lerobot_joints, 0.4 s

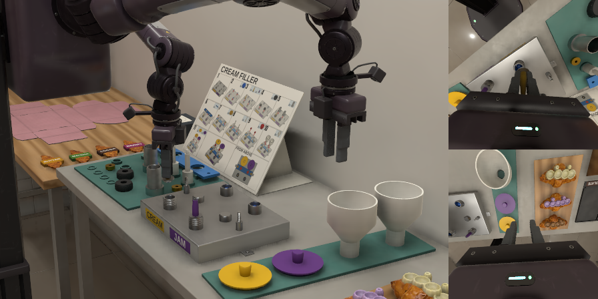R joints 121 60 -133 100 -72 12 126, 475 -362 1144, 0 0 -100, 1 -100 0, 28. L joints 78 31 -111 113 -69 -20 133, 334 92 985, -1 0 -100, 61 79 0, 13. Torso joints 935. Base. Camera -366 -1400 1613, 47 82 -33, 87 -50 -1
{"right_j1.pos": 121.4, "right_j2.pos": 59.7, "right_j3.pos": -133.2, "right_j4.pos": 99.8, "right_j5.pos": -72.0, "right_j6.pos": 12.2, "right_j7.pos": 125.7, "right_grip.pos": 25, "left_j1.pos": 77.5, "left_j2.pos": 30.6, "left_j3.pos": -111.1, "left_j4.pos": 113.0, "left_j5.pos": -68.6, "left_j6.pos": -20.3, "left_j7.pos": 133.2, "left_grip.pos": 12, "t1.pos": 934.9, "forward.pos": 0.0, "left.pos": 0.0, "turn_left.pos": 0.0}

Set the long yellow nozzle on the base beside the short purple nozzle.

{"right_j1.pos": 121.5, "right_j2.pos": 59.7, "right_j3.pos": -133.1, "right_j4.pos": 99.9, "right_j5.pos": -72.0, "right_j6.pos": 12.2, "right_j7.pos": 125.8, "right_grip.pos": 25, "left_j1.pos": 75.1, "left_j2.pos": 27.3, "left_j3.pos": -112.0, "left_j4.pos": 109.5, "left_j5.pos": -66.5, "left_j6.pos": -21.7, "left_j7.pos": 132.8, "left_grip.pos": 0, "t1.pos": 934.7, "forward.pos": 0.0, "left.pos": -0.1, "turn_left.pos": 0.0}
